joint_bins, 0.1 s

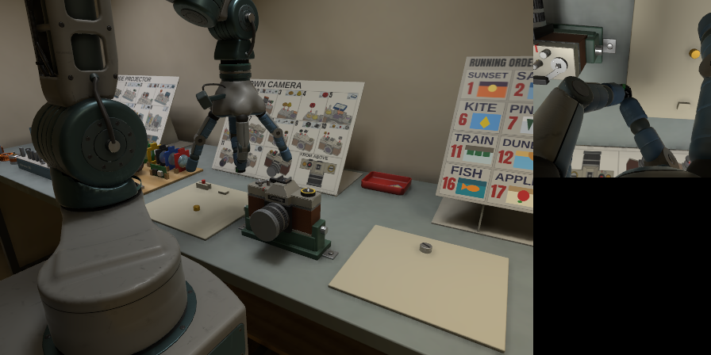R joints -63 68 -5 124 -1 61 -55, 415 128 140, 0 1 -100, 63 78 1, 1, tips 0 -10 157, 98 0 156, 0 10 157, -99 0 155. Torso joints 532. Base. Camera -90 -313 350, 75 56 -35, 59 -81 -3

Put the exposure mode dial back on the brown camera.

136 134 120 130 130 134 108 0 128 128 128 128 128 128 128 128 128 128 128 128 128 128 128 128
